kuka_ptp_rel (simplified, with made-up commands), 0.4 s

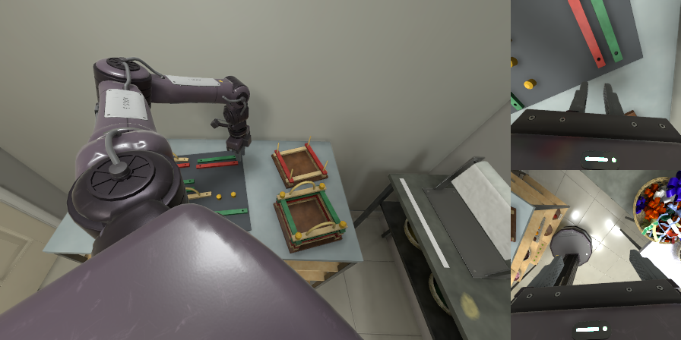R joints 1 138 13 118 -73 47 131, 380 -342 415, 0 0 -100, 0 -100 0, 110. L joints 84 80 -107 83 -66 1 32, 411 524 81, 1 0 -100, 88 47 1, 26. Torso joints 811. Base. Head 50 52. Camera 103 59 695, 39 47 -79, 77 -64 0

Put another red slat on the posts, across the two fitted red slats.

R: PTP_REL {A1 -0.10, A2 0.04, A3 0.03, A4 -0.07, A5 0.04, A6 0.00, A7 0.01}
L: PTP_REL {A1 -3.12, A2 6.24, A3 0.13, A4 -0.52, A5 2.88, A6 1.08, A7 9.63}
